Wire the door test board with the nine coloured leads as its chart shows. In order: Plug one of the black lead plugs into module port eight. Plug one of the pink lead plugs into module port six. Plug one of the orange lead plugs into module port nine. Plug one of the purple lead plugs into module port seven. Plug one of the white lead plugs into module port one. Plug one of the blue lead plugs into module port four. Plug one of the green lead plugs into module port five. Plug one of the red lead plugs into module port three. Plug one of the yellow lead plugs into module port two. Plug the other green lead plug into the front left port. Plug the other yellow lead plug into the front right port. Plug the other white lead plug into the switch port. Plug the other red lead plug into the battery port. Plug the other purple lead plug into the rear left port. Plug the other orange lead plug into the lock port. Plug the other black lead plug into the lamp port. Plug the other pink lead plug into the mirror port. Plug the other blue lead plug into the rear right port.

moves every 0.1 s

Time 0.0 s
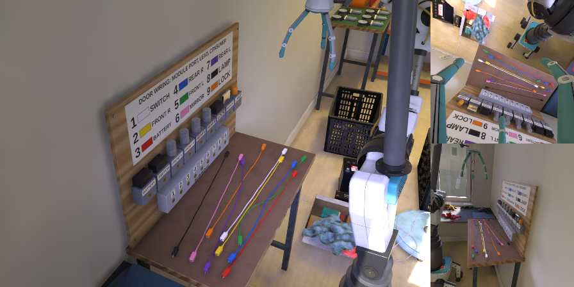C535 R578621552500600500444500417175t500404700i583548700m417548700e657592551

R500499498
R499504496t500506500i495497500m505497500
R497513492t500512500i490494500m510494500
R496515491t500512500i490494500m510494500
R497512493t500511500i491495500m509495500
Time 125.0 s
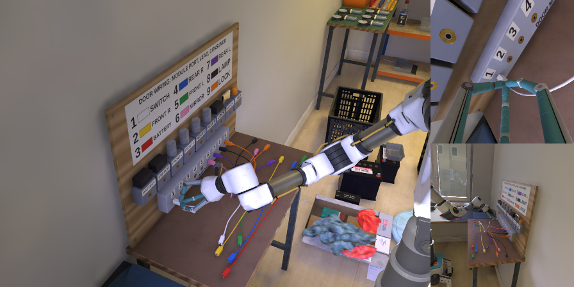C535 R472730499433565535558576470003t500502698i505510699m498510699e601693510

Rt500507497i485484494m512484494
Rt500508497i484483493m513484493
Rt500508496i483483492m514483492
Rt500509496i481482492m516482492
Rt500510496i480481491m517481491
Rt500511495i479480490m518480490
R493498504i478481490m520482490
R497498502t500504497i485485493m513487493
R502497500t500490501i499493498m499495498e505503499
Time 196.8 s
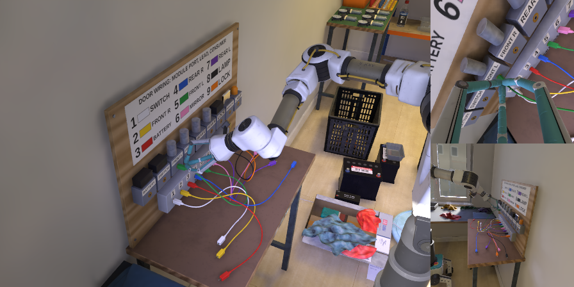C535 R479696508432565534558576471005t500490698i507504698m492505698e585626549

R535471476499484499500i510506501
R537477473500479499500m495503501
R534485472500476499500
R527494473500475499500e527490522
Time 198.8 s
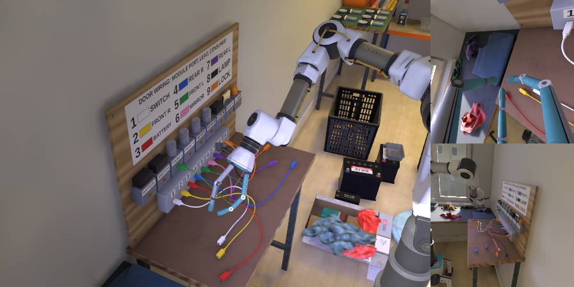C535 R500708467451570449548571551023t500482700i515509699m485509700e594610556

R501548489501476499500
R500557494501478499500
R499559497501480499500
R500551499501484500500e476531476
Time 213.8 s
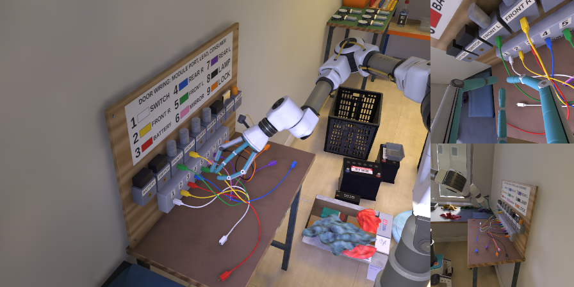C535 R502699496430569482566573518022t500482700i516509700m485509699e617628570

R501517471500474498500e490487497
R501517471500475499500
R501517471500475499500
R501520473500475499500
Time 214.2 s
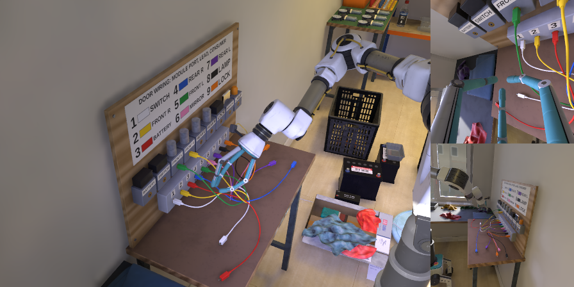C535 R503704486438570464560572536022t500482700i516509700m485509699e613624568

R500526475501474498500
R500539480501475498500
R499550486501476499500
R498558493501479499500
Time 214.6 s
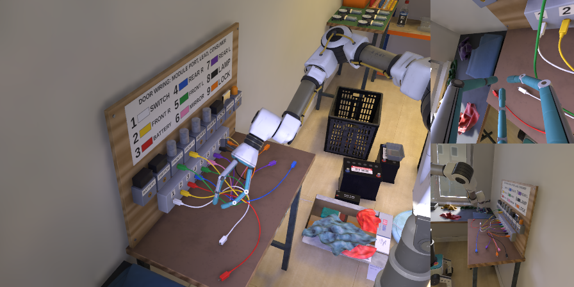C535 R503713479450571450551571550022t500482700i516509700m485509699e601616562

R498559498501482500500
R498550499501486500500
R500539500501490500500e476513479
R501523499501493500500e486514488
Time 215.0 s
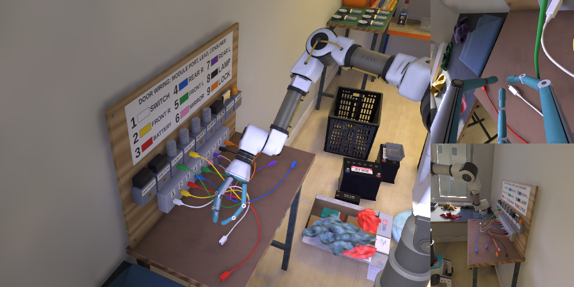C535 R503731478460571442540570559022t500482700i516509700m485509699e588615552

R502512499
hold
hold
hold
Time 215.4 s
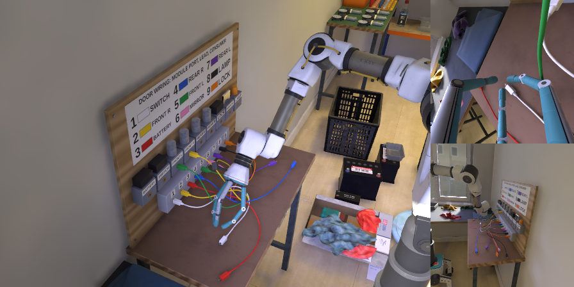C535 R503735478463572441538570561022t500482700i516509700m485509699e587618551

hold
R504507497500502500500
R508514495500503499500
R512523493500504499500
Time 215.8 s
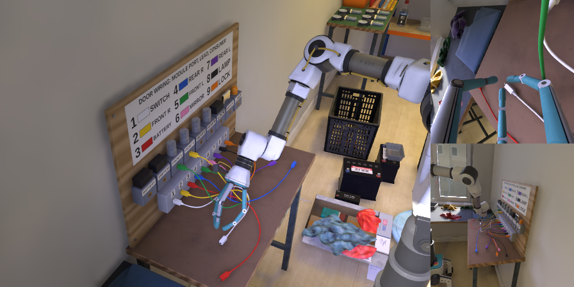C535 R504737477463572441539570560022t500482700i516509700m485509699e588620552

R513526493501504500500
R511526493
R509524494
R505519496500501500500
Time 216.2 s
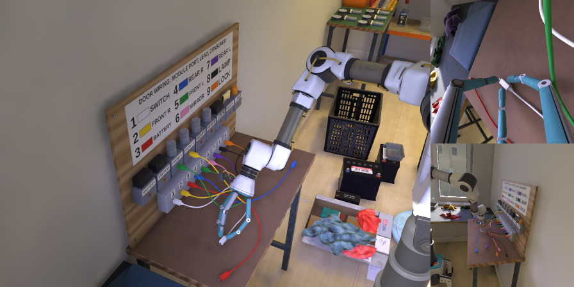C535 R508746475461572443541569560022t500482700i516509700m485509699e592630554

R504515497t500503500i497499500m502499500
R502509498t500506500i495497500m504498500
R502505498
R501503499t500506500i495497500m504497500
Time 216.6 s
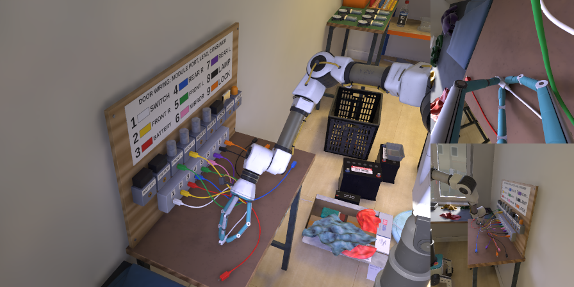C535 R508749475461572443541569559014t500488700i512506700m488507699e592634554

Rt500506500i500501500m500501500
R500502499t500505498i494498498m505498498
Rt500510496i487494495m512494496
Rt500509497i488495497m511495497
Rt500509497i488495496m511495497
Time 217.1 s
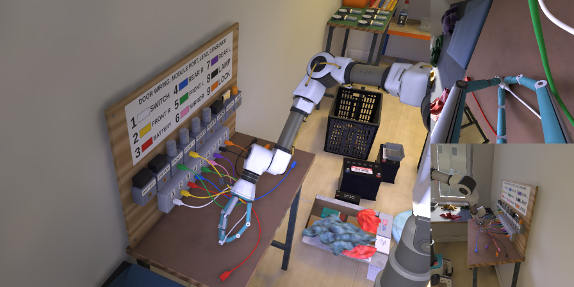C535 R508749475461572443541570559010t500490700i511505700m489505699e592635554

Rt500510497i487494496m512494496
Rt500511496i486493495m514494495
Rt500512496i484493494m515493495
Rt500514495i483492493m517492493
R501500499i482491493m518491493
R502490498500502500500t500515494i480490492m519491492
R502476498500505500500t500516494i479490491m520490491
R504457496500510500500t500516494i478489490m522489491
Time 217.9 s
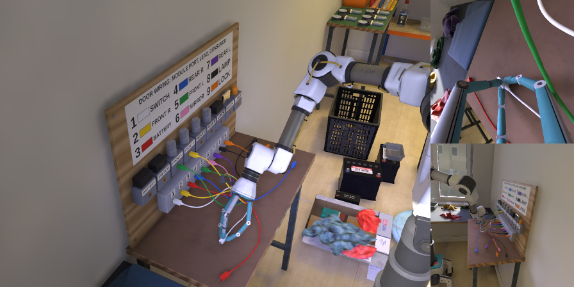C535 R508748475460572443542570558007t500494698i510504700m489505699e594634555

R505441495500515501500i476488490m523488490
R507432494499520501500t500515494i475487488m524488489e546507529
R507430493499523502500t500516493i474487487m526487488
R506434493499524502500t500517493i473486487
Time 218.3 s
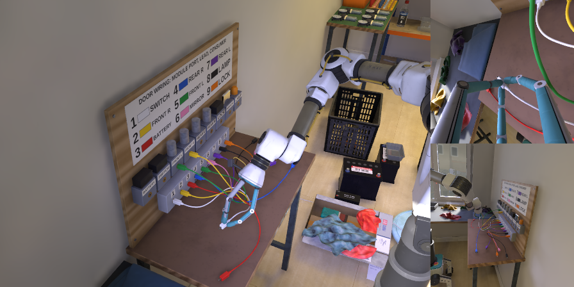C535 R509727474448571453553570547005t500496697i510504699m489505699e606635563

R506441492499525502500
R505451490499525502500
R504459488499526502500
R504464488499526503500
